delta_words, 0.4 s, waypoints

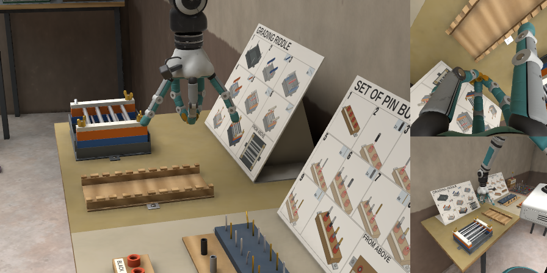R -35 441 1392, 1 100 0, -15 1 99, 10, tips 0 -13 147, 100 -33 140, 8 12 147, -8 10 146, -90 -30 145. Base. Camera 578, 0 33 94, 100 1 0

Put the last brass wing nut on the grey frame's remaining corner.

R left 126 away 89 ccw 5 close 10t500512493i500500500m494490495r505493495l500500500 B500500500
